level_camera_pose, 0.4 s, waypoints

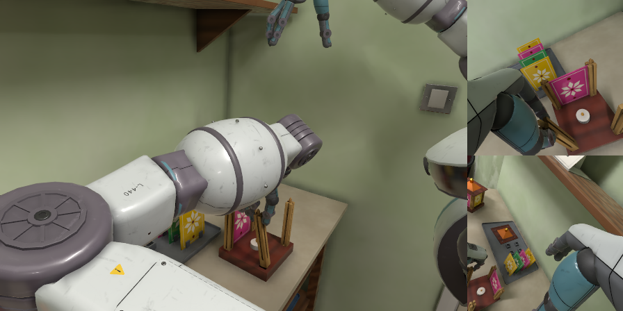R 175 14 875, 0 100 0, -100 0 -5, 119, tips 21 -14 152, 30 130 154, 6 130 155. L 79 424 667, 18 98 5, 85 -13 -52, 5, tips 22 -39 153, 25 -74 155, 9 -56 79. Base. Camera 1411, 2 37 93, 100 -4 0
R544503469500600500400500495119t500500500i500500500m500500500 L520606417518598505585487448005t500500500i500500500m500500500 B500500500

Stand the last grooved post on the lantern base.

R544504469500600500400500496119 L519607417518598505585487448000t502488497i501511497m500501500
